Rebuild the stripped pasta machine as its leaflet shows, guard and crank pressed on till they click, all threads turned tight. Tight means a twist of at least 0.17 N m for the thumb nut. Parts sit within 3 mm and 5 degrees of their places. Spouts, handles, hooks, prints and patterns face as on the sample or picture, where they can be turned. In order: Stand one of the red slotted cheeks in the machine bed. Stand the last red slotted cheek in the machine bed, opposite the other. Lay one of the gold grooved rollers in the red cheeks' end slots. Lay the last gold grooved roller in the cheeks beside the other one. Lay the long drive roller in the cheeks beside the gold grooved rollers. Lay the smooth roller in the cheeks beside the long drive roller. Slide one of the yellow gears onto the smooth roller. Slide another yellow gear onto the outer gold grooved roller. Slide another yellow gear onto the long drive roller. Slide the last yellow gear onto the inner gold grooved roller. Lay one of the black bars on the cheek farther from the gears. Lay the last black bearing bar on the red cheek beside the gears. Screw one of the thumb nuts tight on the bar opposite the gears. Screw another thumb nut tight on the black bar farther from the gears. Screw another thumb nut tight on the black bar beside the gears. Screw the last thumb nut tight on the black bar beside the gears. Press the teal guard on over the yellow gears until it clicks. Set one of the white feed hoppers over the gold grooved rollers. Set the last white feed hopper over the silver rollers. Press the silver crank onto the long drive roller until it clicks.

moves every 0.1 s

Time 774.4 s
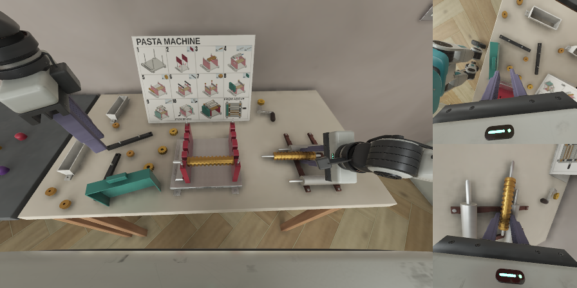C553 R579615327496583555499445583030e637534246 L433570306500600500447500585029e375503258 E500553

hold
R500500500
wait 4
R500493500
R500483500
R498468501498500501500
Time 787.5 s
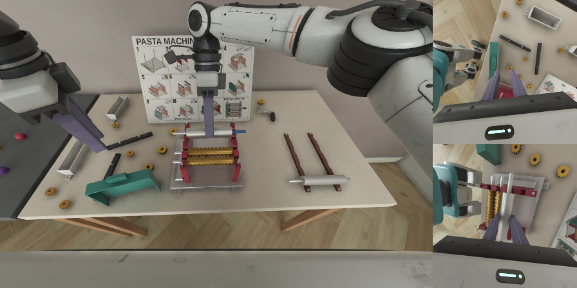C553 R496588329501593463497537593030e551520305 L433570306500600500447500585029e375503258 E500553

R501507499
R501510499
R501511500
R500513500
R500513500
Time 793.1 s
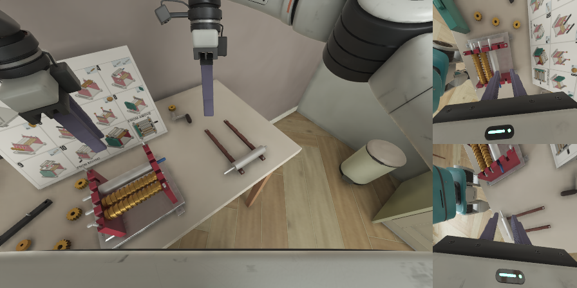C553 R496570333502593463497537593037e545513303 L433570306500600500447500585029e375503258 E500553

hold
hold
hold
hold
R506500497 L507502501500500500519
R515500494501501500500 L517505503
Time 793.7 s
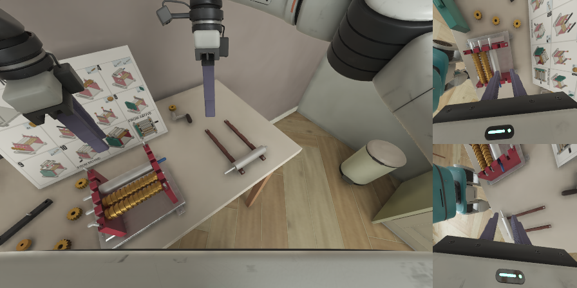C553 R498570332502593463498537593037e547513303 L435571307500600500447500585029e376502259 E500553

R528500491503504499500 L532508506501500499500
R538500487505507498500 L543511509
R543500484506509497500e562483492 L549513509501500498500e530485532
R545500483507510497500e560483486 L551513510502499497500e533487531
R546500483507510497500e558487481 L552513510502499496500e534491529
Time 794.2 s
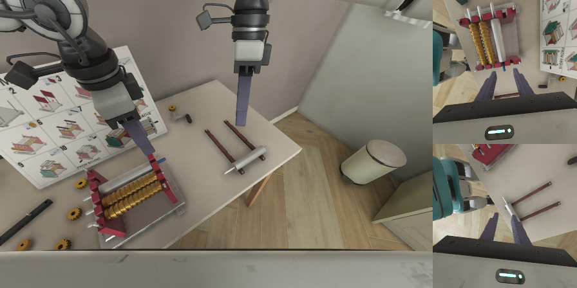C553 R519570324501597474513525596037e577506300 L459577311503600502446500584048e390495275 E500553

R546500483507510498500e554490478 L552513510502499496500e536495529
R546500483507510498500 L552513511503500496500e537497527
R546500483507510498500 L552513511503500496500e539499526
R546500482507510498500 L551513510502499496500e540502524
R546500483507511498500 L551514511502499496500e541504521
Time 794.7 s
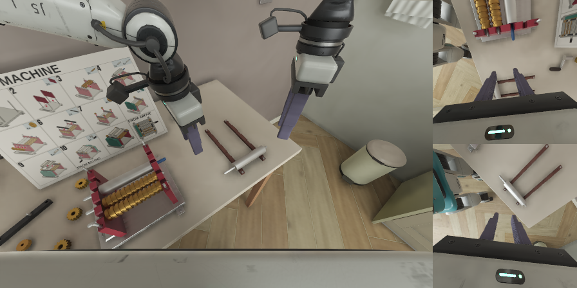C553 R544570315500599489533510594037e605502285 L487585317509599505445500584048e411494290 E500553

R546500483507511499500 L552514511503499496500
R545500484507510499500 L552513511503500497500
R540500486505508499500 L551512511502500497500
R533500488503506499500 L550514511502499496500
R523500491502503499500 L549516511503499496500
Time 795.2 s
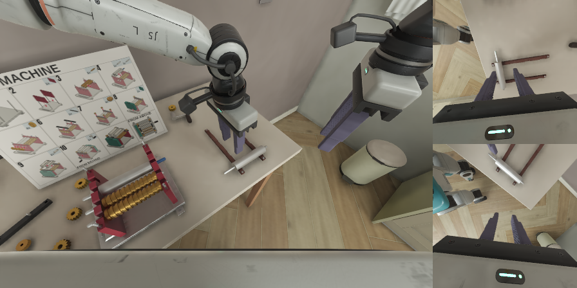C553 R565570307500600500547500588037e625509265 L515593322514599509444500583048e435499299 E500553

R514500494 L547519510503499497500
R506500497 L538524508502500497500
L526528507
L513523504
R500500500 L505516502
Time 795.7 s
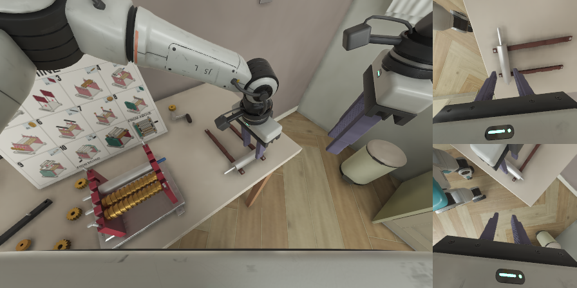C553 R568570306500600500547500588037e628510262 L531605325517598511444500583048e452509302 E500553

L501508501
hold
hold
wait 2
L499507501e502498499
L498514502501499499500e502503501
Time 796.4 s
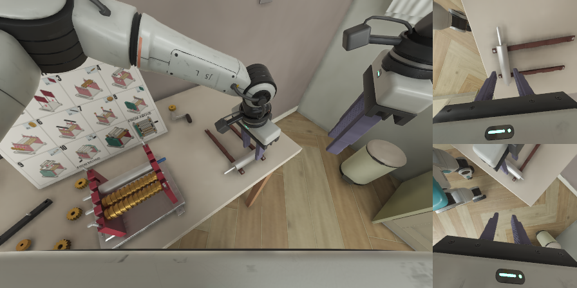C553 R568570306500600500547500588037e628510262 L531607326517598511444500583048e453510302 E500553

R500500500 L499518501e502508502
L499520500500500500500
L500516500
L500511500
L500506500
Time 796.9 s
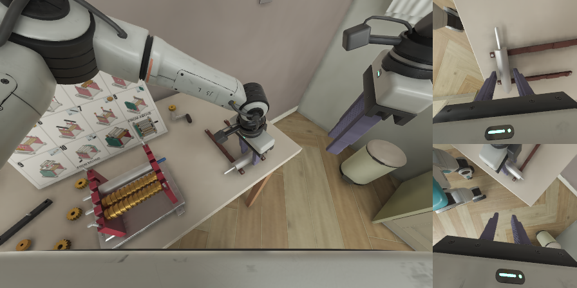C553 R568570306500600500547500588037e628510262 L530616326517598512444500583048e454515303 E500553

hold
hold
L500500500500500500460
L500500500500500500460
L500500500500500500460
hold
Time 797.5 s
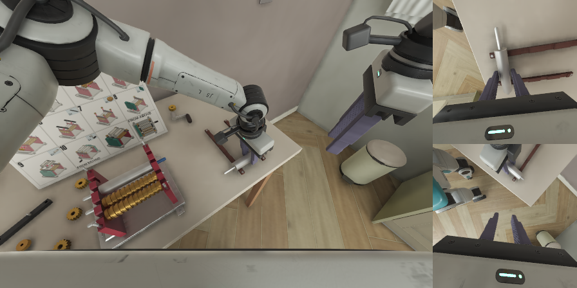C553 R568570306501600500547500588037e628510262 L530617326517598512444500583030e454515303 E500553

L500500500500500500464
hold
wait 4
L500492501
L499482501
L494467499499500499500
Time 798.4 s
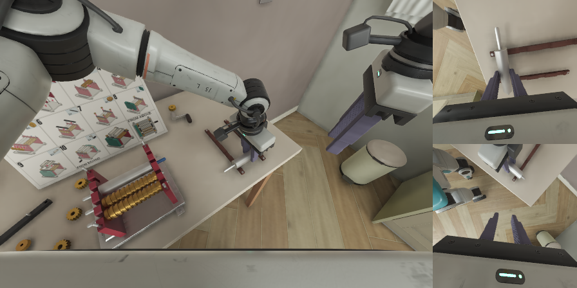C553 R568570306500600500547500588037e628510262 L530614326517598512444500583030e453513303 E500553

L486456496498500498500
L474456494495500496500
L464463492493500495500
L457470490492500494500
L455474489491500494500
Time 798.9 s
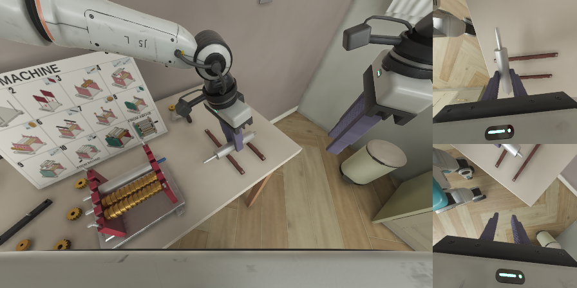C553 R568570306500600500547500588037e628510262 L512592322526597501444514582030e430505300 E500553

L453477489491500494500e442502486
L452479489491500494500e443504481
L451481489491500494500e445508478
L450483488491500494500e450511476
L450485488491500494500e453513473
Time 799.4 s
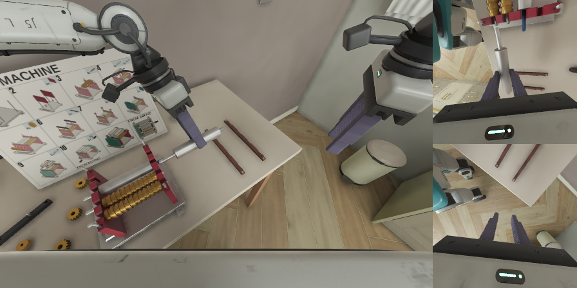C553 R568570306500600500547500588037e628510262 L486582316537592486447534578030e399508290 E500553

L449488488490500494500e458515472
L448490488490500495500e463515471
L448492488491500495500e467515470
L449494488491500494500e472514471
L448497488490501494500
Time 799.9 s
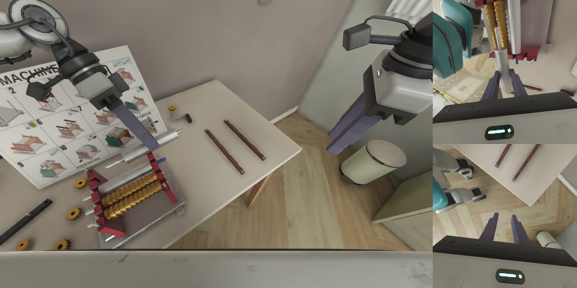C553 R568570306500600500547500588037e628510262 L461578310547584473451550571030e379516273 E500553

L448502488490501495500
L450507489491500495500
L459515490493500496500
L469522492495501498500
L483521496497501500500
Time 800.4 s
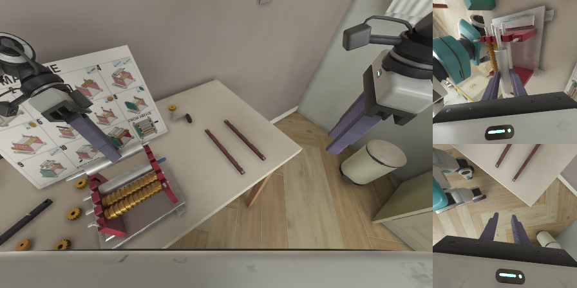C553 R568570306500600500547500588037e628510262 L437585305553575461457564564030e371524263 E500553

L493515499498500500500
L498507500
hold
hold
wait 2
L501503500
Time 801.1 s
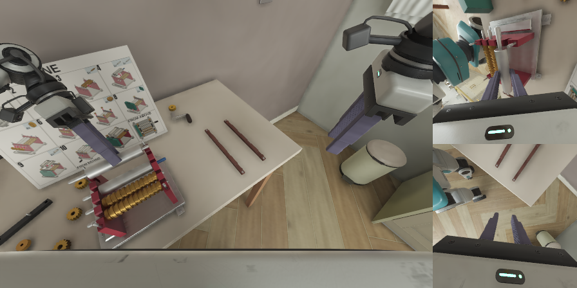C553 R568570306501600500547500588037e628510262 L436588305553575460457564563030e371526263 E500553

L502508499
L502511499
L501512500
L499513500e502500504
L499513500
